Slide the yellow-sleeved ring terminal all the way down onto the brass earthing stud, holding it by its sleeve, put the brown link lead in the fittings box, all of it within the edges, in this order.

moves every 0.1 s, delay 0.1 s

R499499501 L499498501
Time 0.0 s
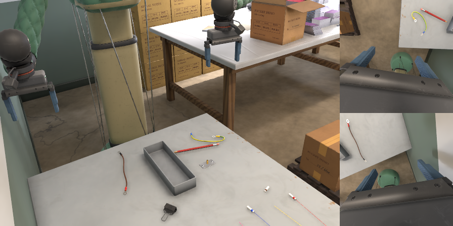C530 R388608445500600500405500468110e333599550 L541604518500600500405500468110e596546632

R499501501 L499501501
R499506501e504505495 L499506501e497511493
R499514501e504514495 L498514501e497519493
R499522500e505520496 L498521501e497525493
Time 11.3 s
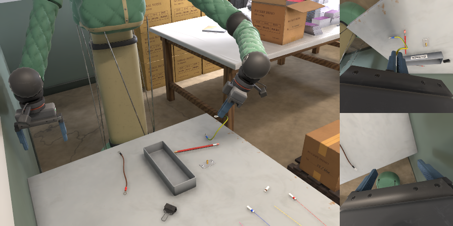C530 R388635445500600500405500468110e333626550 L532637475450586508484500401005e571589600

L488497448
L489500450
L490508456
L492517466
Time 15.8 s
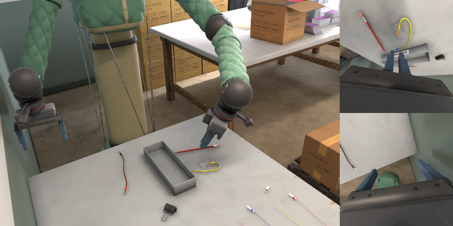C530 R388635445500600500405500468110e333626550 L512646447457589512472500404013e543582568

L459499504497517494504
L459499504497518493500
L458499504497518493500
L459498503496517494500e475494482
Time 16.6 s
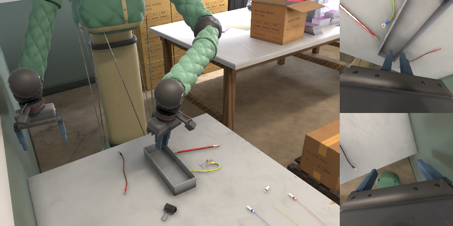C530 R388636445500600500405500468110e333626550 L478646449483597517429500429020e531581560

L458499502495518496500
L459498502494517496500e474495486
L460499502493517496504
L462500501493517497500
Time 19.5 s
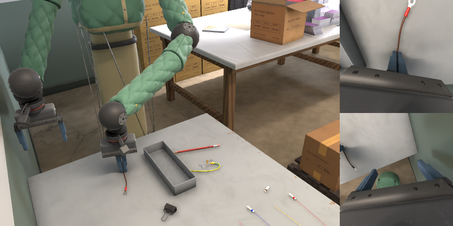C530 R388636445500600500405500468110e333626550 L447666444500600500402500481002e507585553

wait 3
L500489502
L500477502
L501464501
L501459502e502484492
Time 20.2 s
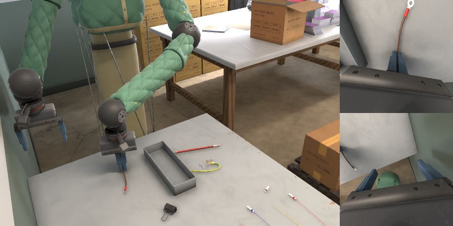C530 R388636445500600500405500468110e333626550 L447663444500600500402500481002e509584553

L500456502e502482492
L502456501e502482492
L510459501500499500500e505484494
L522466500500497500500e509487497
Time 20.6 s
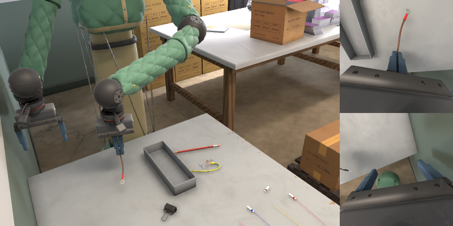C530 R388635445500600500405500468110e333626550 L447646444500600500402500481002e515577551

L536478499500496501500e514491501
L548490499500495501500
L553497500500494500500
L552498500500494500500
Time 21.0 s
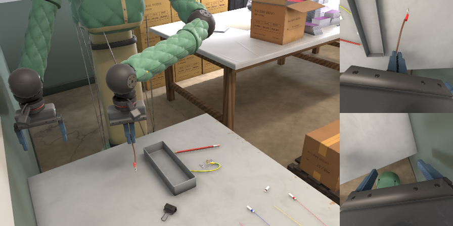C530 R388636445500600500405500468110e333626550 L460636443500600500403499476002e525573553

L547500500500495500500
L541502500500495500500e508497502
L528506500
L516508500500499499500
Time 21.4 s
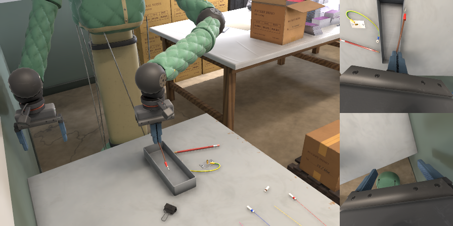C530 R388636445500600500405500468110e333626550 L480637442499600500405499468002e534573557

L506507501
R500498501
hold
hold
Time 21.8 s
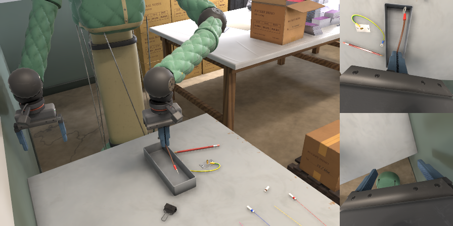C530 R388636445500600500405500468110e333626550 L484640441500600500405500468002e535573558

R501498502 L501498502
hold
hold
hold
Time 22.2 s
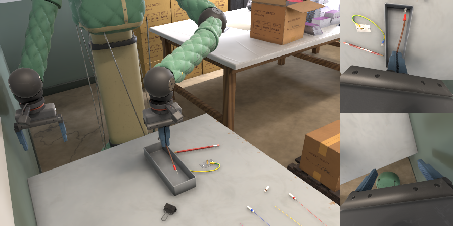C530 R388636445500600500405500468110e333626550 L484640441500600500405500468002e535573558

hold
hold
L500507502
L500515502
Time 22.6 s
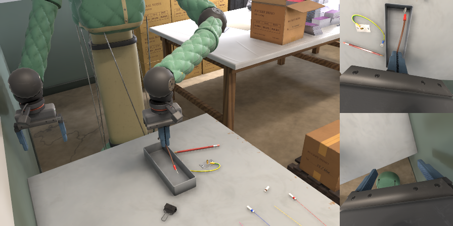C530 R388636445500600500405500468110e333626550 L484640441500600500405500468002e535573558

L500521503500501501500
L501522502499502501500
L502523502499504500500
L501522502500506500500
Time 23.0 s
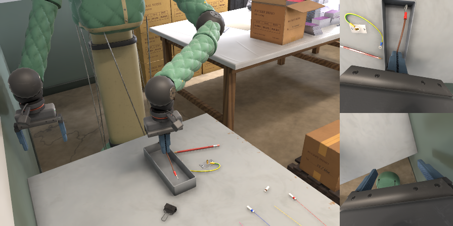C530 R388636445500600500405500468110e333626550 L484648442500600500405500469002e533577559

L500521502500506500500
L500519502500504500500
L500516501
L501514501499501500500e484503493
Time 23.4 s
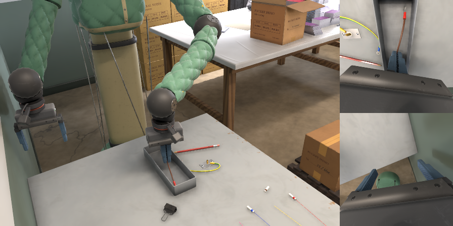C530 R388636445500600500405500468110e333626550 L484658442500600500403500476002e530580559

L500513501
L501511501
L500506502
L501501502
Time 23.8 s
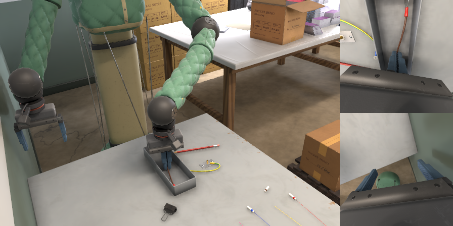C530 R388636445500600500405500468110e333626550 L484665442500600500403500477002e528582559

hold
hold
hold
hold
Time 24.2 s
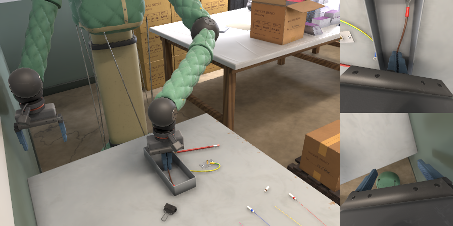C530 R388636445500600500405500468110e333626550 L484665442500600500403500477002e528582559

L500498502500500500515
hold
hold
hold
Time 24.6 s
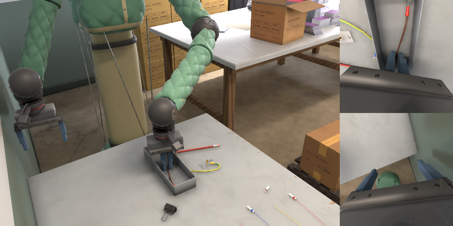C530 R388636445500600500405500468110e333626550 L484665442500600500403500477017e528582559

L501497501
L501488501
L500476501500500500503
L500464501
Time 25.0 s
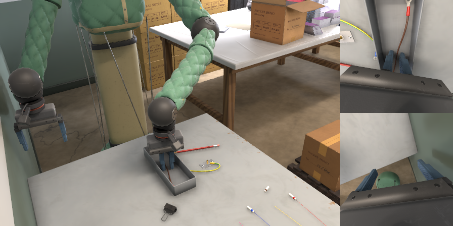C530 R388636445500600500405500468110e333626550 L484664442500600500403500477017e528582559

L500458502500500500528
L501451501e504480491
L501448501500500500529e504478491
L501450501e501480490
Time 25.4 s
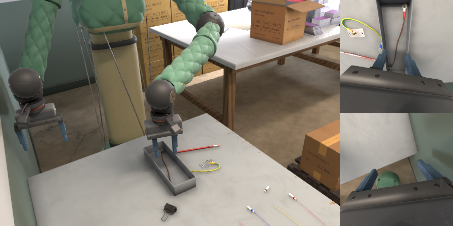C530 R388636445500600500405500468110e333626550 L484648442500600500403500477048e534576559

L499458502501500500510e497484491
L500466501e496487493
L500478502e494492493
L501489502
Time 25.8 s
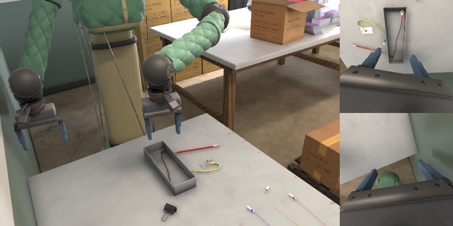C530 R388636445500600500405500468110e333626550 L484630442500600500403500477080e538569557

L501495501
hold
hold
hold
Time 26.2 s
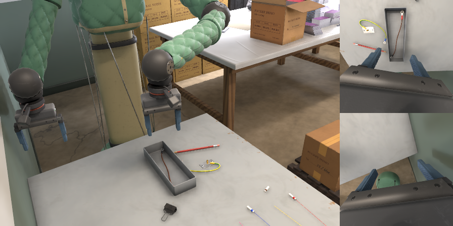C530 R388636445500600500405500468110e333626550 L484628442500600500403500477080e538568557

hold
hold
hold
hold
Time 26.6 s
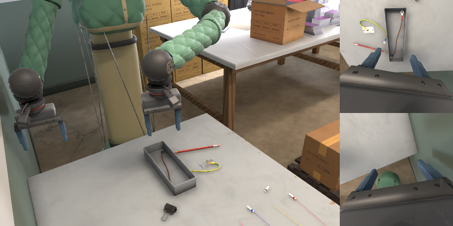C530 R388636445500600500405500468110e333626550 L484628442500600500403500477080e538568557

hold
hold
hold
hold
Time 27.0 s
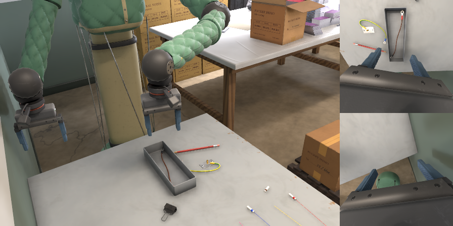C530 R388636445500600500405500468110e333626550 L484628442500600500403500477080e538568557

hold
hold
hold
hold
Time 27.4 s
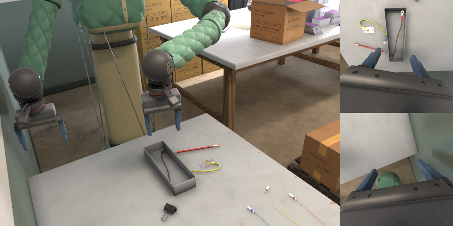C530 R388636445500600500405500468110e333626550 L484628442500600500403500477080e538568557

hold
hold
hold
hold
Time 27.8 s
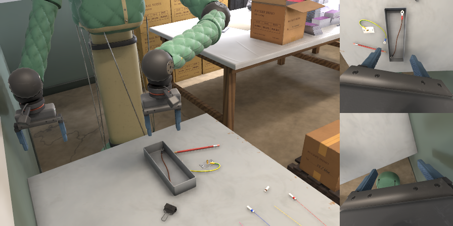C530 R388636445500600500405500468110e333626550 L484628442500600500403500477080e538568557

done
